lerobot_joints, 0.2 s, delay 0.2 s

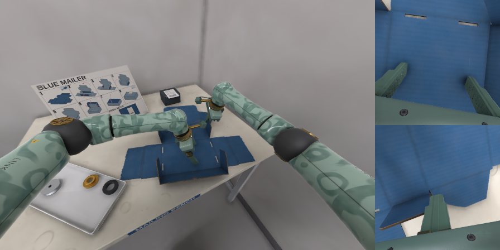R joints 80 11 -59 51 84 -92 -37, 696 -109 65, 30 17 -94, 94 9 32, 0. L joints 89 15 -96 80 108 -70 -4, 522 -33 17, 1 -36 -93, -100 -4 0, 98. Torso joints 275. Base. Head 0 42. Camera 174 0 497, 74 0 -67, 0 -100 0
{"right_j1.pos": 79.8, "right_j2.pos": 11.3, "right_j3.pos": -58.7, "right_j4.pos": 51.4, "right_j5.pos": 84.1, "right_j6.pos": -92.0, "right_j7.pos": -37.1, "right_grip.pos": 0, "left_j1.pos": 88.8, "left_j2.pos": 14.5, "left_j3.pos": -96.5, "left_j4.pos": 80.5, "left_j5.pos": 108.4, "left_j6.pos": -69.7, "left_j7.pos": -4.4, "left_grip.pos": 89, "t1.pos": 274.8, "forward.pos": 0.0, "left.pos": 0.0, "turn_left.pos": 0.0, "pan.pos": -0.1, "tilt.pos": 42.0}

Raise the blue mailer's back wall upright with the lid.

{"right_j1.pos": 76.9, "right_j2.pos": 20.8, "right_j3.pos": -59.2, "right_j4.pos": 74.2, "right_j5.pos": 88.2, "right_j6.pos": -100.8, "right_j7.pos": -22.0, "right_grip.pos": 0, "left_j1.pos": 87.3, "left_j2.pos": 13.8, "left_j3.pos": -97.0, "left_j4.pos": 79.1, "left_j5.pos": 107.4, "left_j6.pos": -68.9, "left_j7.pos": -5.6, "left_grip.pos": 90, "t1.pos": 273.7, "forward.pos": 0.0, "left.pos": 0.0, "turn_left.pos": 0.0, "pan.pos": -0.1, "tilt.pos": 42.0}
